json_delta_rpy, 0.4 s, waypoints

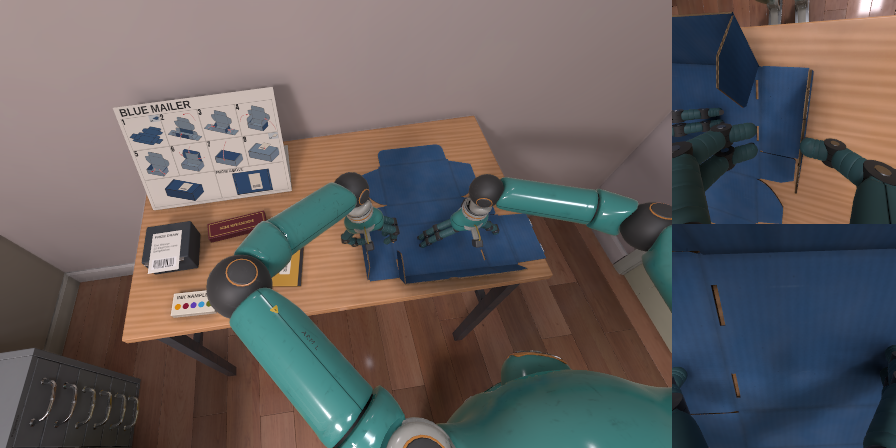R 539 -63 -3, 5 1 -100, 1 100 1, 126, tips 0 -102 125, 12 102 128, -12 102 128. L 527 180 76, 0 -23 -97, 3 97 -23, 41, tips 0 24 128, 12 -35 134, -12 -34 134. Base. Camera 103 295 880, 52 -3 -85, -14 -99 -5

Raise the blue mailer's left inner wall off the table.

{"right": {"position": {"x": -2.8, "y": -1.8, "z": -14.2}, "rotation": {"roll": 0.1, "pitch": 0.5, "yaw": 0.4}, "thumb": {"thumb_x": 0.0, "thumb_y": 9.1, "thumb_z": 6.7}, "index": {"index_x": 0.0, "index_y": -5.5, "index_z": 4.3}, "middle": {"middle_x": 0.0, "middle_y": 0.7, "middle_z": -0.8}}, "left": {"position": {"x": 2.3, "y": 10.6, "z": -5.1}, "rotation": {"roll": -0.4, "pitch": -0.1, "yaw": 0.0}, "grip": 0.38, "thumb": {"thumb_x": 0.0, "thumb_y": 7.0, "thumb_z": 3.5}, "index": {"index_x": 0.0, "index_y": -0.3, "index_z": 0.1}, "middle": {"middle_x": 0.0, "middle_y": -0.2, "middle_z": 0.0}}, "base": {"forward": 0.0, "left": 0.3, "turn_left": 0.0}}
